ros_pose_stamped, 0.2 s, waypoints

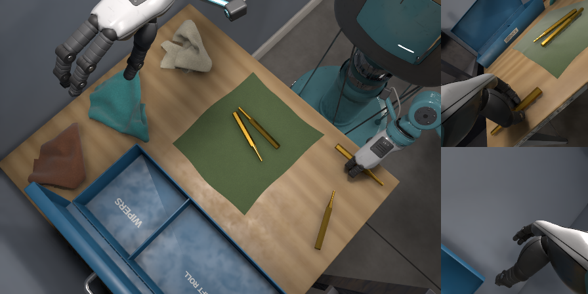R 761 -201 1338, 67 0 -74, 74 -1 67, 80, tips 15 -1 124, 21 94 125, 4 95 125. L 404 149 865, -2 -1 -100, -100 3 2, 17, tips 15 -30 124, 21 -62 125, 4 -62 125. Base. Camera 821 64 1773, -21 -20 -96, -70 72 1
right_pose: {position: {x: 0.7607, y: -0.2010, z: 1.3381}, orientation: {x: 0.663, y: 0.658, z: 0.254, w: 0.252}}
right_gripper: {position: 0.0802}
right_thumb: {thumb_x: 0.0150, thumb_y: -0.0007, thumb_z: 0.1244}
right_index: {index_x: 0.0211, index_y: 0.0945, index_z: 0.1254}
right_middle: {middle_x: 0.0038, middle_y: 0.0945, middle_z: 0.1253}
left_pose: {position: {x: 0.4040, y: 0.1493, z: 0.8654}, orientation: {x: 0.696, y: -0.718, z: -0.004, w: 0.008}}
left_gripper: {position: 0.0171}
left_thumb: {thumb_x: 0.0149, thumb_y: -0.0300, thumb_z: 0.1239}
left_index: {index_x: 0.0210, index_y: -0.0625, index_z: 0.1252}
left_middle: {middle_x: 0.0039, middle_y: -0.0618, middle_z: 0.1251}
base: {forward: 0.0000, left: 0.0000, turn_left: 0.000}

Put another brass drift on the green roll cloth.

right_pose: {position: {x: 0.7605, y: -0.2009, z: 1.3384}, orientation: {x: 0.660, y: 0.657, z: 0.256, w: 0.259}}
right_gripper: {position: 0.0799}
right_thumb: {thumb_x: 0.0150, thumb_y: -0.0019, thumb_z: 0.1239}
right_index: {index_x: 0.0210, index_y: 0.0939, index_z: 0.1252}
right_middle: {middle_x: 0.0038, middle_y: 0.0956, middle_z: 0.1253}
left_pose: {position: {x: 0.4041, y: 0.1494, z: 0.8644}, orientation: {x: 0.696, y: -0.718, z: -0.004, w: 0.008}}
left_gripper: {position: 0.0175}
left_thumb: {thumb_x: 0.0148, thumb_y: -0.0307, thumb_z: 0.1238}
left_index: {index_x: 0.0210, index_y: -0.0619, index_z: 0.1252}
left_middle: {middle_x: 0.0038, middle_y: -0.0613, middle_z: 0.1251}
base: {forward: -0.0002, left: 0.0000, turn_left: 0.000}
